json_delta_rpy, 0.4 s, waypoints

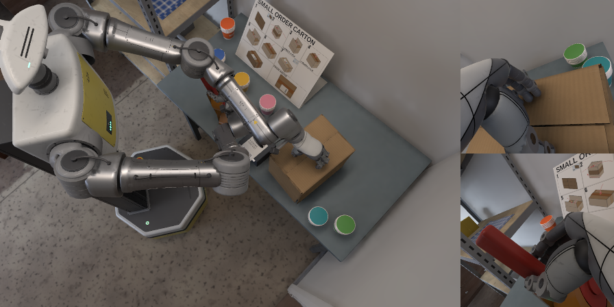R 464 145 210, -69 62 -37, 67 74 0, 16, tips 16 33 134, 25 65 136, 7 65 136, -11 65 132. L 742 -233 220, 2 -3 -100, -81 59 -3, 73, tips 11 -7 134, 25 -96 135, 6 -96 135, -11 -96 131. Base. Camera 477 -538 1374, 0 32 -95, 98 -21 -7

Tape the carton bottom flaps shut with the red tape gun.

{"right": {"position": {"x": -6.0, "y": -5.6, "z": 6.1}, "rotation": {"roll": -0.1, "pitch": -0.2, "yaw": -0.1}, "grip": 0.01, "thumb": {"thumb_x": 1.0, "thumb_y": 31.2, "thumb_z": -13.0}, "index": {"index_x": -3.8, "index_y": -19.7, "index_z": -8.1}, "middle": {"middle_x": -0.1, "middle_y": -9.9, "middle_z": -4.6}, "ring": {"ring_x": 0.1, "ring_y": -6.7, "ring_z": -2.9}}, "left": {"position": {"x": -0.5, "y": 1.0, "z": -8.5}, "rotation": {"roll": -0.3, "pitch": 0.0, "yaw": 0.2}, "grip": 0.73, "thumb": {"thumb_x": 0.0, "thumb_y": 2.5, "thumb_z": 0.1}, "index": {"index_x": 0.0, "index_y": -0.4, "index_z": -0.2}, "middle": {"middle_x": 0.0, "middle_y": -1.1, "middle_z": 0.5}, "ring": {"ring_x": 0.0, "ring_y": 0.1, "ring_z": 0.0}}, "base": {"forward": 0.0, "left": 0.1, "turn_left": 0.0}}
